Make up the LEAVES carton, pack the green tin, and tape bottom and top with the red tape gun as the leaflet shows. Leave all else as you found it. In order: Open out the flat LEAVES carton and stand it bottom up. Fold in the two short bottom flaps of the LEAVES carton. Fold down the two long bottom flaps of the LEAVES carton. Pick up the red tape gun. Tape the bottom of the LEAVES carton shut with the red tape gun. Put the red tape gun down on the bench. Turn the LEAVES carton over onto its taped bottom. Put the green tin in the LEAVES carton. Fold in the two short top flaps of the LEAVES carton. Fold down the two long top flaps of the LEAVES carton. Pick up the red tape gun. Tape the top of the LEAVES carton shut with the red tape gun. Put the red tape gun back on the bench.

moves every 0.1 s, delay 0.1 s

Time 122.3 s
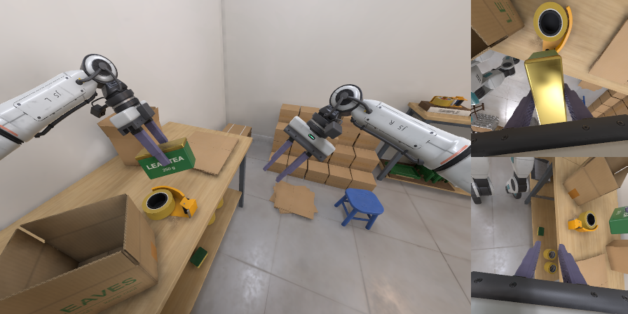C539 R530591337446584493424455546039e607550281 L452582347540591492492513599057e392543285

R520485508512493492500e506483497 L562473513506514508500
R519486507511493493500 L558474512507514509500
R517488506510494494500 L552476510507512509500
R513489506509495495500 L542479508505510507500
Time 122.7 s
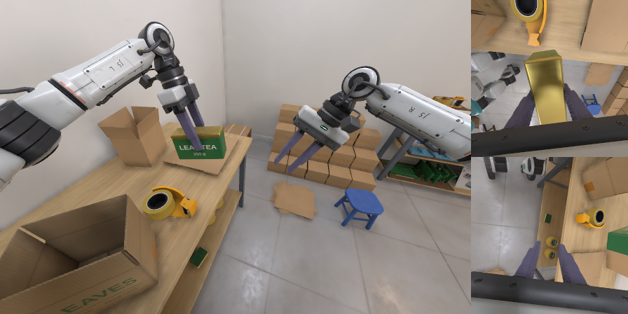C539 R538585341455589503415457530039e609545279 L477572353525596493513504599057e417533299

R510491505507496496500 L532483507504508505500
R507494503504498497500 L521489505503505503500
R504496501503499498500 L513493503502502502500
L506496501501501501500
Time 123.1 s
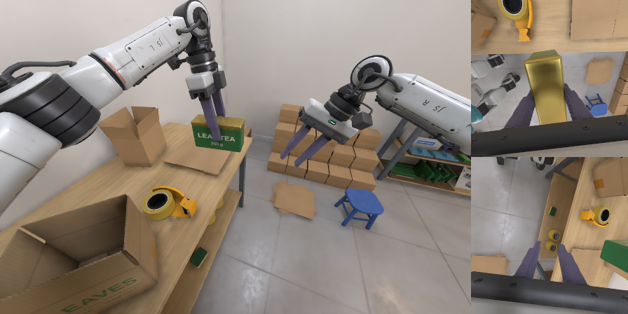C539 R543582343460591510411459522039e611542278 L491566356517598496523500597057e438525301

hold
hold
hold
R500500500
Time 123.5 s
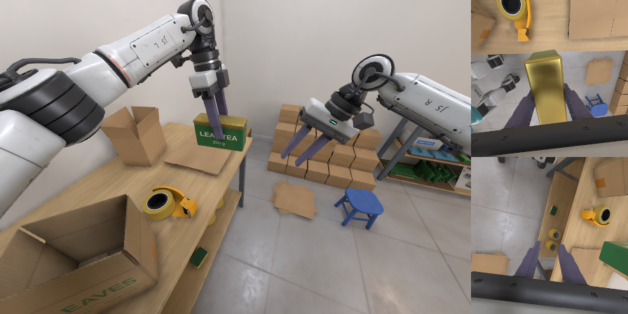C539 R543582343460591510411459521039e611542278 L491565356517598496523500597057e439524301

B500500501
B498500507
B494500518
B489500530
R498499499 L498498499 B485499542
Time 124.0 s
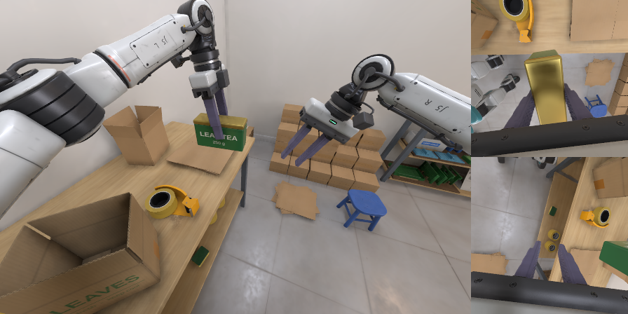C539 R543582343460591510411459521039e611542277 L491566356517598496523500597057e439524301

R498499500500499500500 L498498499 B482499553
B480499561
L499499500 B477499568
L499499499 B475498572
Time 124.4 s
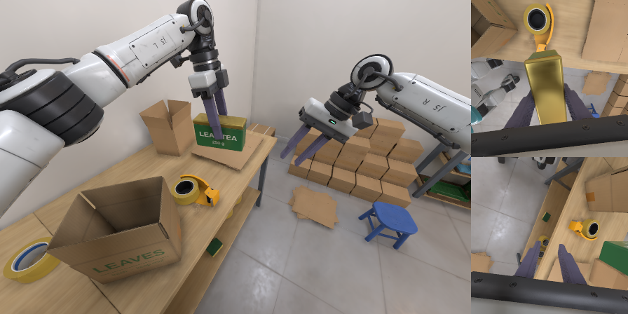C539 R542582343460591509411459521039e611542278 L491565356517598496523500597057e438524301

R499499499 B475498575
L500498499 B475498575
B476498572
B477499568
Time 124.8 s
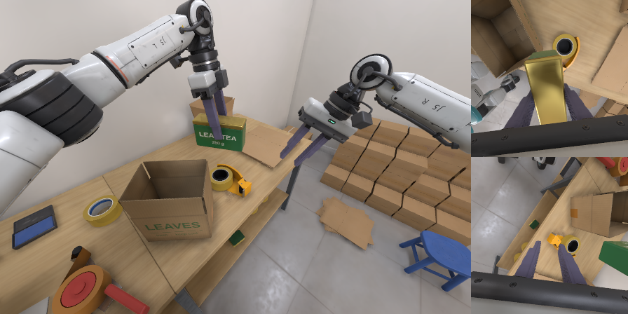C539 R542582343460591509411459521039e611542278 L491565356517598496523500597057e438524301

R501500499 B480499561
B482499553
L501499500 B486499543
R502500500 L502499500 B490500532
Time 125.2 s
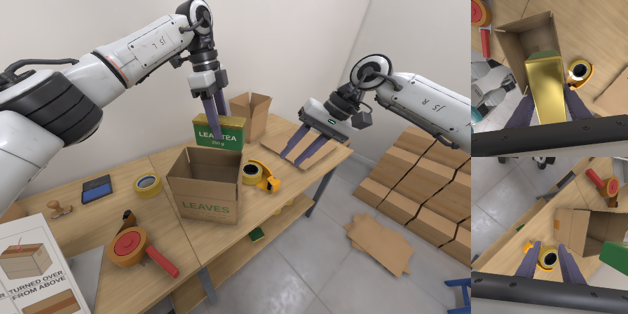C539 R542582343460591509411459521039e611542278 L491565356517598496523500597057e438524301

B494500519
hold
R502500500 L502499500
hold
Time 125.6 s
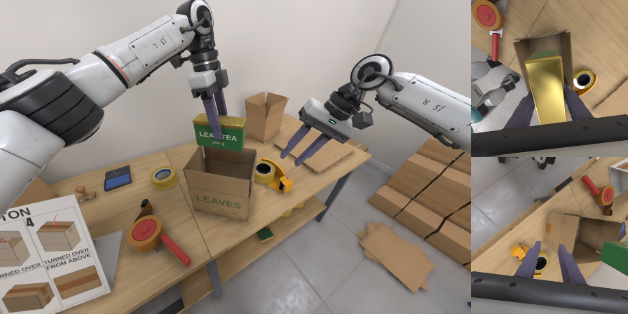C539 R542582343460591509411459521039e611542278 L491565356517598496523500597057e439524301

R500500499
hold
hold
hold
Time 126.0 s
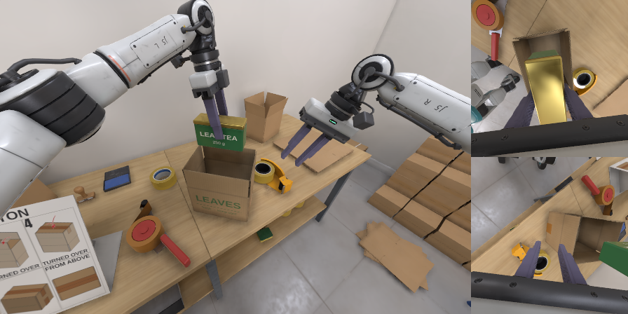C539 R543582343460591509411459521039e611542278 L491565356517598496523500597057e439524301

hold
L499499499
R499500499 L498499498
R498500499 L498499498
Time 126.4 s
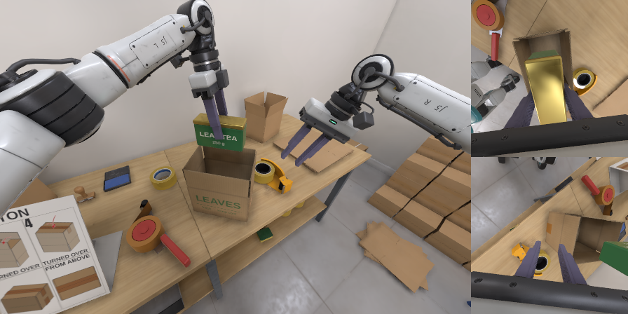C539 R543582343460591509411459521039e611542278 L491565356517598496523500597057e439524301

R498500500 L499499498
hold
hold
L499499499500499500500
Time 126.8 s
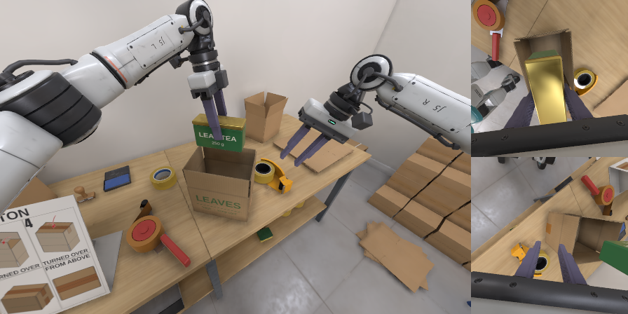C539 R542582343460591509411459521039e611542278 L490566355517598496523500597057e437525301

hold
hold
L501504500
L501509500
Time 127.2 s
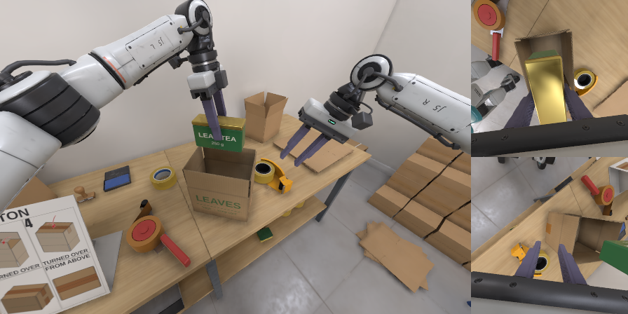C539 R542582343460591509411459521039e611542278 L490566355517598496522500597057e437525301

L500511500500499500500
L500512500
L500525500
L500541500
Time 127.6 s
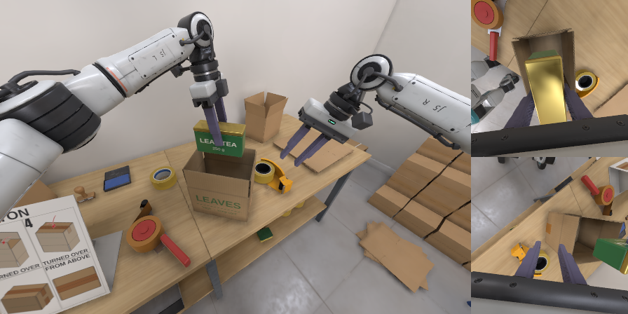C539 R542582343460591509411459521039e611542278 L491572355517598496521500598057e435528301

L499549500
L500549500
L500548500
L500548499
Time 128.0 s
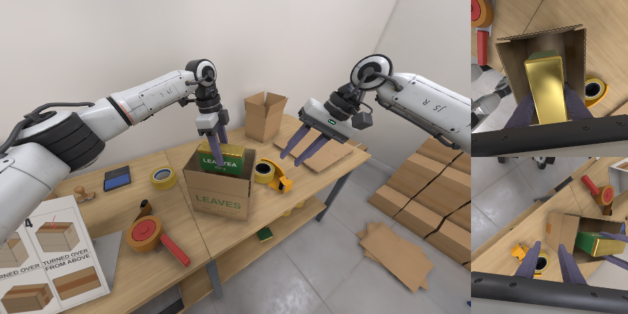C539 R542582343460591509411459521039e611542278 L491594355517598496521500598057e431539302

L500548500
L500548500
L500548500
L500547500
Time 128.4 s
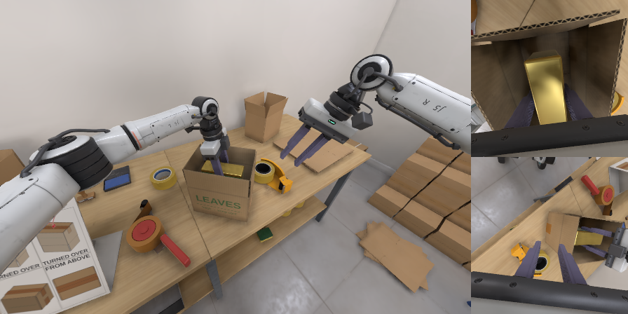C539 R542582343460591509411459521039e611542278 L491616355517598496521500598057e430550302

L500542499
L500535500
L500524500
L500514500
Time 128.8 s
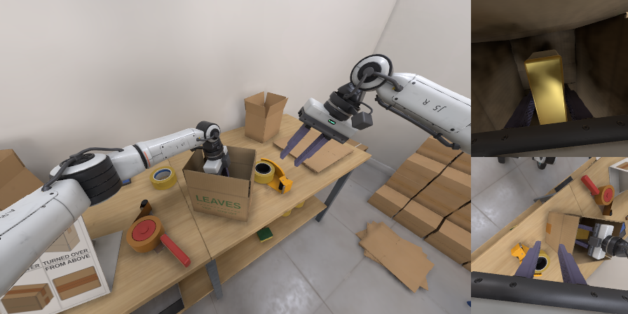C539 R542582343460591509411459521039e611542278 L491634355517598496521500598057e432559300

L500506500
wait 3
L500499500500500500521
hold
hold
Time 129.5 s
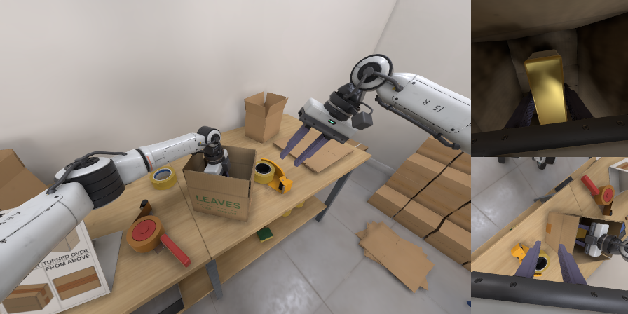C539 R542582343460591509411459521039e611542278 L491637355517598496521500598057e432561300

hold
hold
hold
L499489500
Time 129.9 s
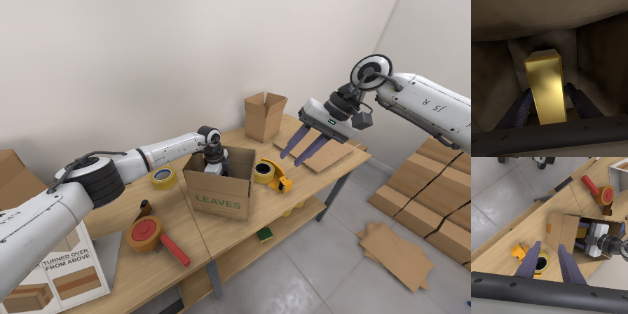C539 R542582343460591509411459521039e611542278 L491636355517598496521500598078e432560300

L499470500
L499455500
L500452499
L500452500
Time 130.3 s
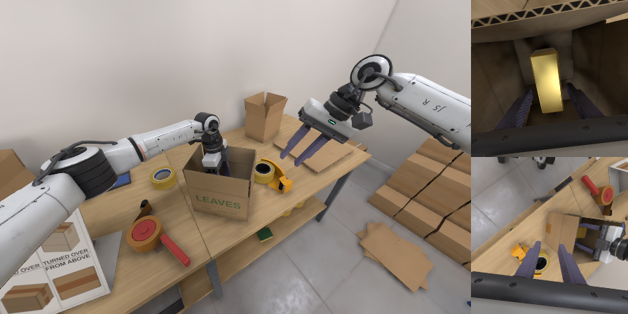C539 R542582343460591509411459521039e611542278 L490622355517598497521500598078e430555301

L499452500
L500452499
L500452500
L500452500
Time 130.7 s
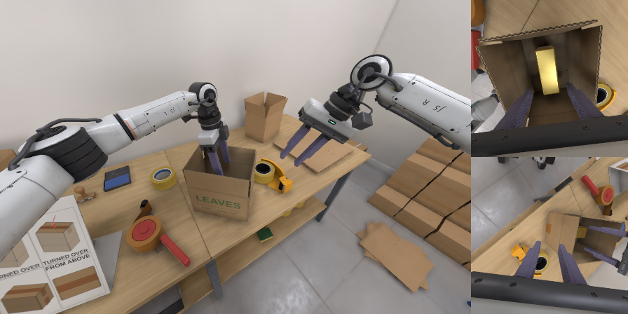C539 R542582343460591509411459521039e611542278 L490598355517598496521500598078e430542302

L500452500
L500463500
L500483500
hold
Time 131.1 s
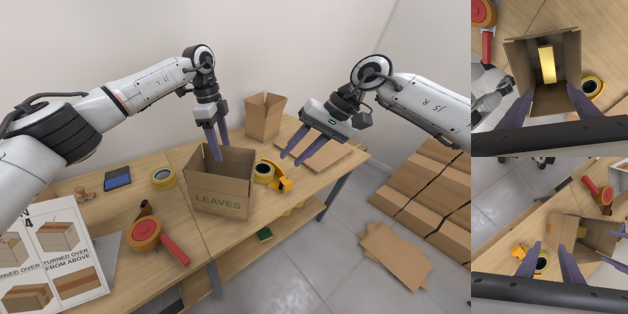C539 R542582343460591509411459521039e611542278 L490583355517598496521500598078e432534302

hold
hold
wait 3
L500501500
hold
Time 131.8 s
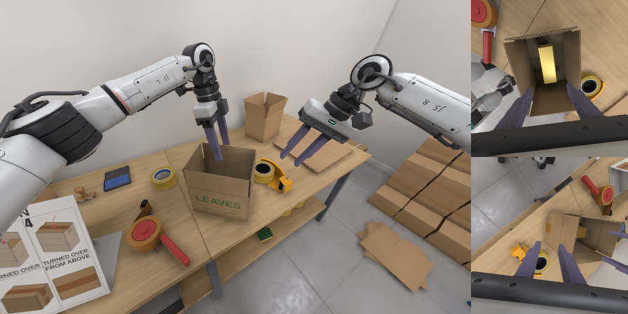C539 R542582343460591509411459521039e611542278 L490583355517598496521500598078e432534302

hold
hold
R496501500 L497497500501506499540
R492501502 L493495499502513497540
R486503504 L488492497504523495540
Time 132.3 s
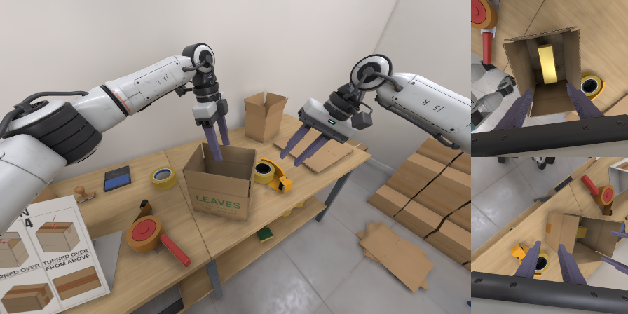C539 R541582343460591509411459521039e611542278 L490583355517598496525499597078e431535302

R481504505 L484492496506532493536
R478504505 L482493496508536493500
R478504506 L482496496509538493500
R477504506500499500500 L482499496510538493500
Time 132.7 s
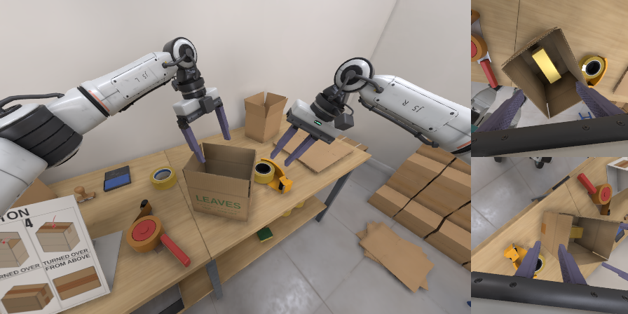C539 R534583345460591509411459521039e606542282 L483580354525597496563487577123e422536300

R477504506 L482502495511538493500
R477504506 L482505494511537493500
R478504506 L483506493511536492500
R480504506 L485506493509532493500
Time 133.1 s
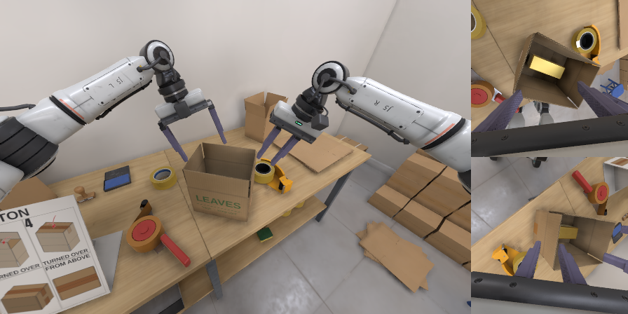C539 R524585347460591508411459520039e598542287 L476580352532595495591470527124e412540297

R484503505 L488505493508527494500
R489502503 L492503494505519495500
R493501502 L495502496503511497500
L498501498501505499500
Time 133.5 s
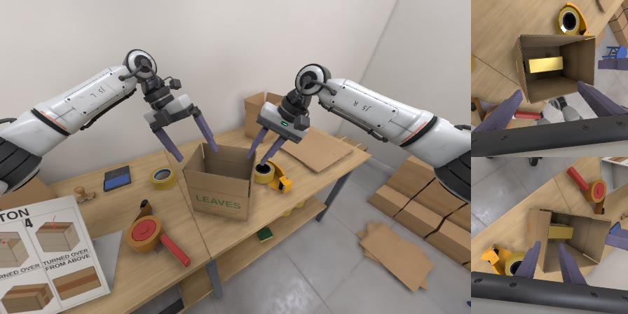C539 R516587349460591508411459520039e593542289 L470582349539592492591460485124e405544294

hold
hold
L500500500500500500500
Re497509501
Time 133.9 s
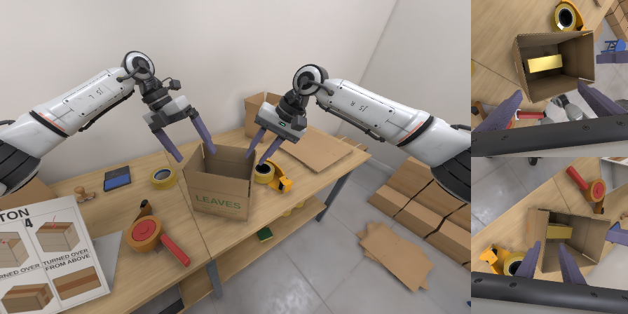C539 R516587350460591509411459520039e592542290 L470583348540591491589459481124e405544294

Re494517502
Re494519501
R500501500e491520502
Re489520502 L501499501
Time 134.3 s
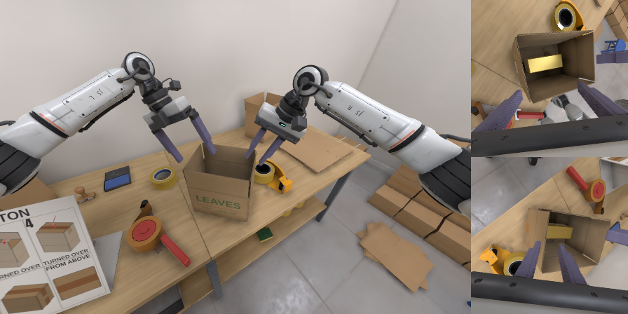C539 R516587350460591509411459520039e590548290 L469583348540591491589459481124e404545294

Re489519501
L500500500
hold
hold
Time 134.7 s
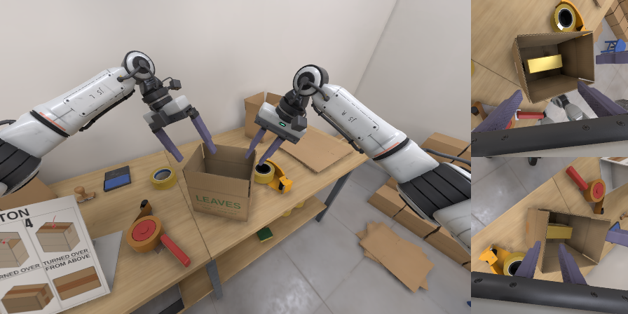C539 R516587349460591509411459520039e586556290 L470583348540591491589459481124e405544294

hold
R496517496 L500517496
R492532494 L501532493500501500500
R485528498 L510528493
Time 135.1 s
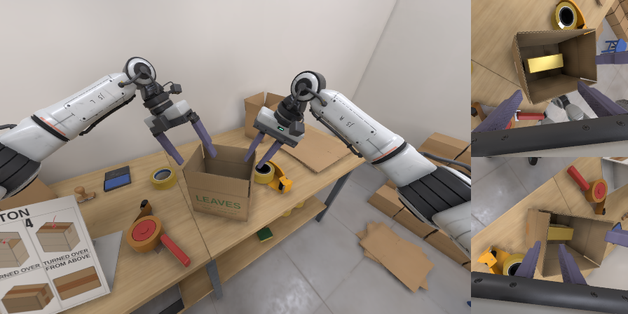C539 R514594348460591509411459520039e587559289 L470590347540591491589459480124e403548292

R478514504500501500500 L520514494
R475509505 L525509494
R475511506 L524512494
R478516505501500503500 L522517494
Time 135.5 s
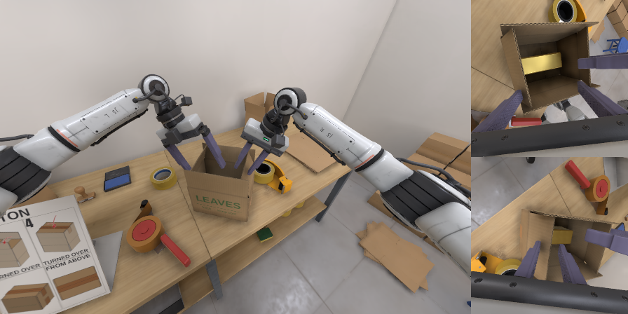C539 R506599350461592509411460521040e581560291 L477594345539592492590460480124e405550294

R482518504502500508500 L518521495
R488518503503500513500 L513522497
R492517502504500517500 L508523498
R496514501504500518500 L504521499500500502500
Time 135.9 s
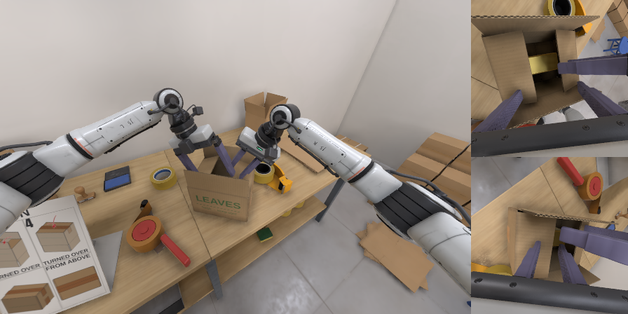C539 R499606351446583513419445519040e583570288 L485603343539592492589460479124e408554295

R498510501503500516500 L502521499501500507500
R500506500503500513500e511523484 L501521499502500514500
R502503499503500511500 L501521499504500519500
R503502499502500509500 L500520500504500521500
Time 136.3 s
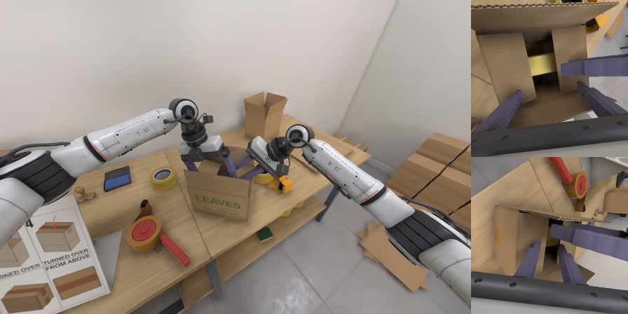C539 R500608351431570516432429515039e589579281 L486611343520598496595480478124e415553298

R506498499501500509475 L500518500504499520500
R519483499502500510500 L499512500503499513500
R533465499502500511500 L498506500
R537455500502500511500 L498505500
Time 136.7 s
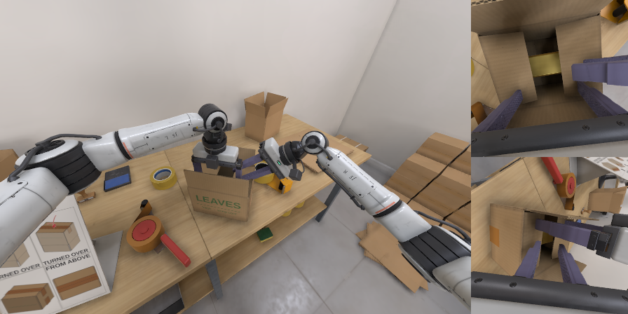C539 R505603351422560518441420514039e593582277 L486614343500600501597500478124e424551301

R533457504502499511500
R523468518502499508500
R512479534501500505500
R501489544
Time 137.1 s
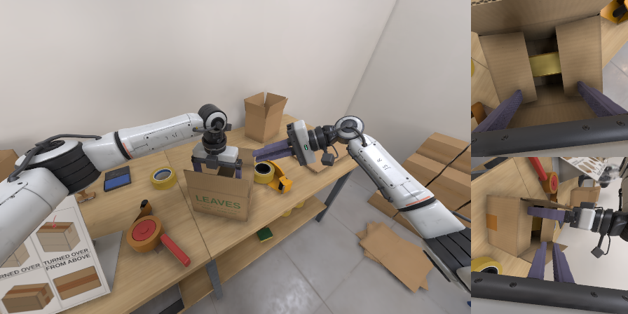C539 R518586356415548519453412511014e600579275 L486614343500600501597500478124e424551301

R496495549500500501500
R490501545
R484507537
R476514528
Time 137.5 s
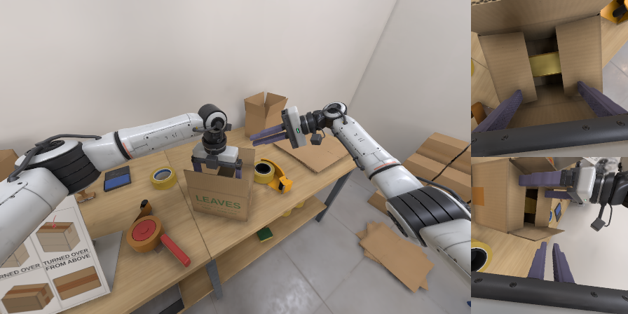C539 R515584375413546518455411511014e585567288 L486614343500600500597500478124e424551300

R466522516
R465524503
R475516490
R486509479
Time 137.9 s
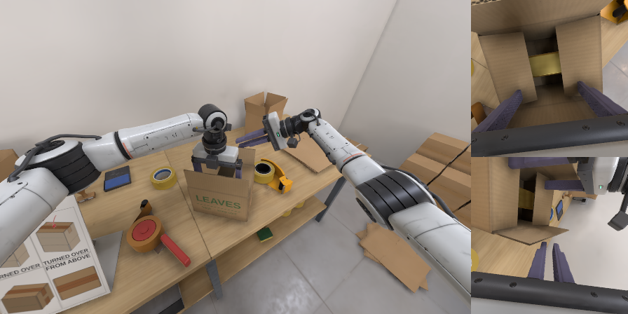C539 R501593378414547519454412511014e572565291 L486615343501600500597500478124e424551300

R492508473
R492513471
R492520472
R493526477e506524485 L498500500
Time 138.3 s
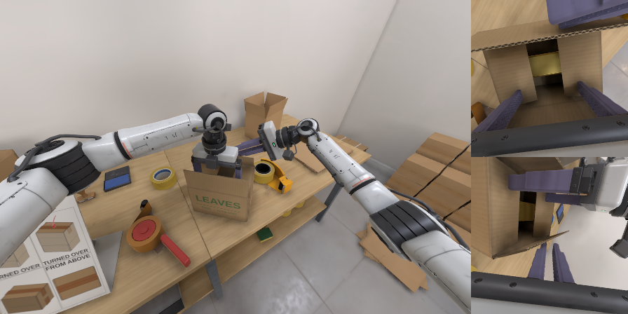C539 R498596369414547521455412510014e580575286 L486615343500600500597500478124e424551300

R496530487 L499492501
R497530495 L499479502499500500460
R499527501 L499463502499500498460
R500521503 L499451501499500495460
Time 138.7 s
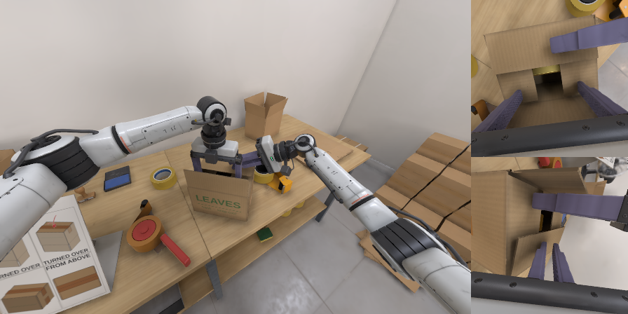C539 R497606364413546520455411510014e582583281 L486608343501600500597499478124e424549301

R501512502 L499445498498500491500
L500451492496500487460
L503465483495500483460
L506482474495500480460
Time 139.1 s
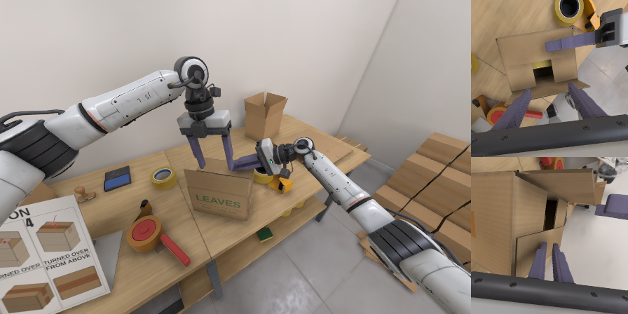C539 R497607364413545520456411510013e581584281 L486586340517598496596483478084e419541300

R501511502 L509497466494500478460
L510506461494500476500
L510508459493500476460
L508506467494500480469
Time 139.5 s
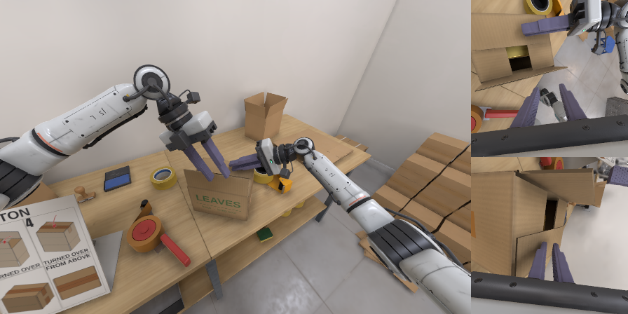C539 R497607364413545519456411510013e581584281 L491585322552584489582446481044e398554289

L505503484
hold
hold
L500501502499500499500
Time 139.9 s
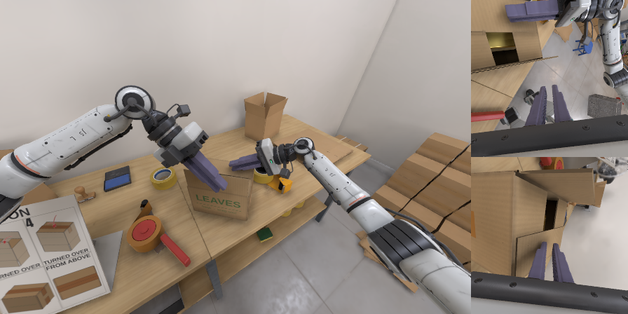C539 R497607364413545519456411510013e581584281 L492585318560579487577439482013e394557286

hold
hold
L500501501
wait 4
L499501503
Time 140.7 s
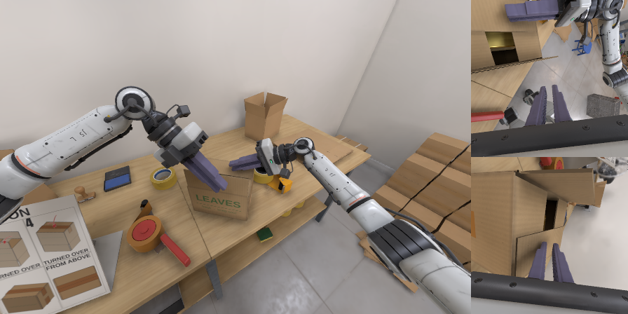C539 R497607364413545519456411510013e581584281 L492585318560579487577438483013e394558286

hold
hold
hold
L505510517
L509519532500499500500
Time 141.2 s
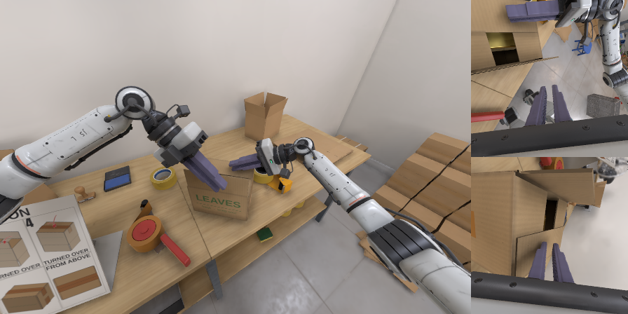C539 R497607364413545519456411510013e581584281 L492585318560579487577438483013e394558286

L509521534
L507519530
L506514529
L506511530
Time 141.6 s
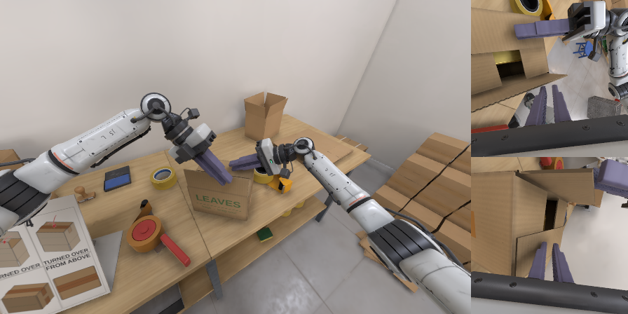C539 R497607364413545519456411510013e581584281 L496594333561578486577438483013e405560292

L506514530
L505519529
L504524524
L503526519
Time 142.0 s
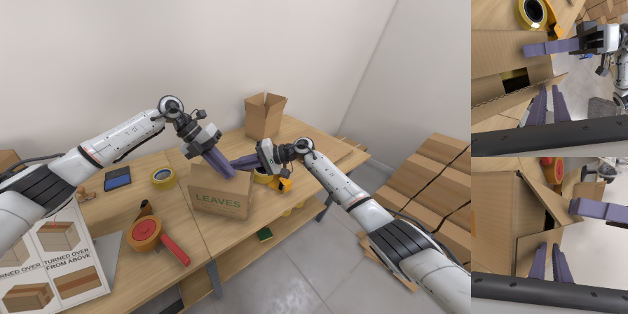C539 R497607365413545520456411510013e581584281 L498598342560578486577438483013e411561295

L502524513
R502509501 L499517508
R507495503 L487498504
R513479505 L474478502
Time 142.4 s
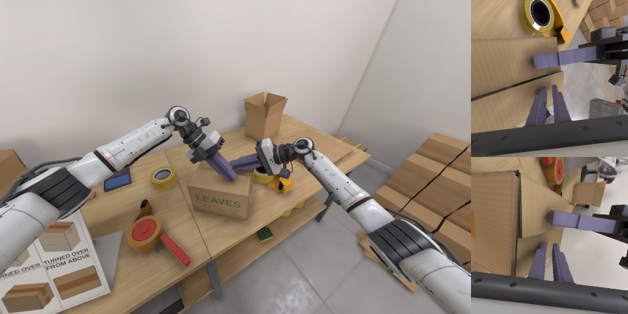C539 R497607364413545520456411510013e581584281 L499607347561578486577438483013e415564296

R518466506500500498500 L468468499
R517462505 L468465497
R515461505500499500500 L469464497500500501500
R513464505 L472467497
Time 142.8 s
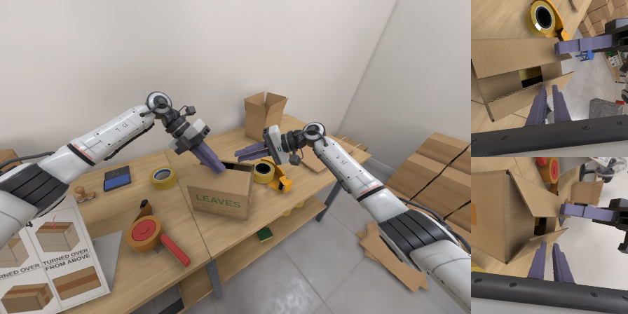C539 R504593366414547519454412510014e586575284 L485593346560579487577438483013e405557292

R509478503 L483480498
R503493501 L494493500
hold
hold
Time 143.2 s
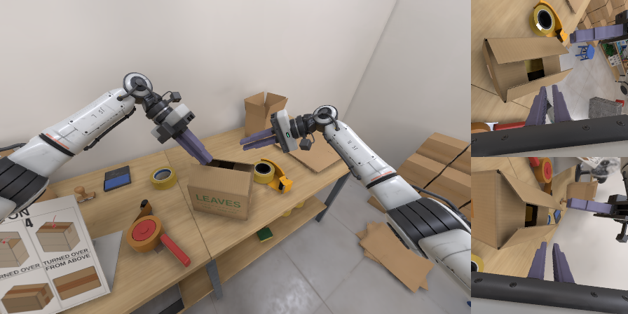C539 R507585367414547519454412510014e587572285 L479585345560579487577439483013e403554292

hold
hold
L500500499
L500500498
hold
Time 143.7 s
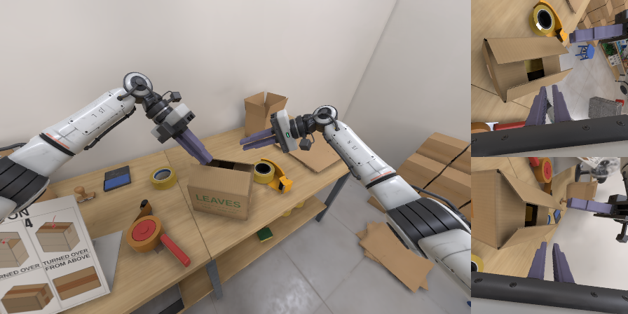C539 R507585367414547519454412510014e586572285 L479585345560579487577439483013e403554291

hold
hold
L502500496499497498540
L505498489498493496540
L509496478495487492540
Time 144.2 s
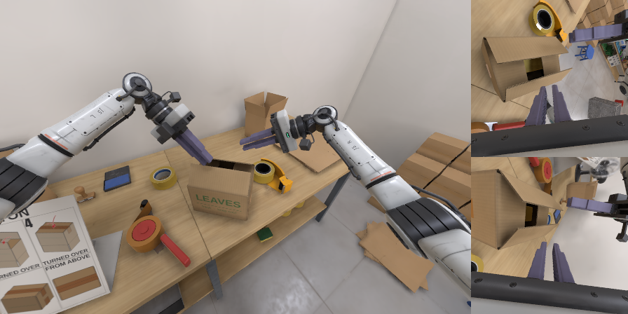C539 R507585367414547519454412510014e586572285 L479585344561578487577438485013e402555291

L513494468491480486540e462515467
L516494461484474480540e456518455
L517494458478471476527e458516449
L516496462472471475500
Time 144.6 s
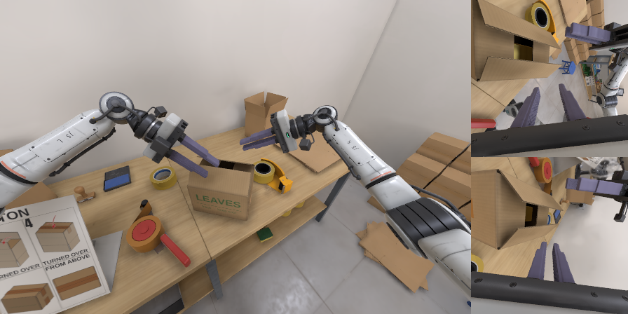C539 R507585367414547519454412510014e586572285 L485583332577564498563424515053e387561277

L513499469468473475500
L510503477465475475500
L507506483463476476500
L505509487461477479500
